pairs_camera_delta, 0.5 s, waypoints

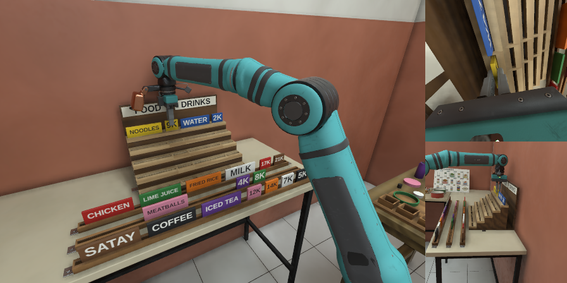R -180 -84 891, 2 92 40, 45 35 -82, 8. Base. Camera 463, -2 -92 -40

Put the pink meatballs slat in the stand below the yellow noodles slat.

position x=+0 y=-3 z=-1 rotation rx=-0.2 ry=+0.1 rz=-0.1 grip=+12 | base forward=+0 left=+0 turn_left=+0.0
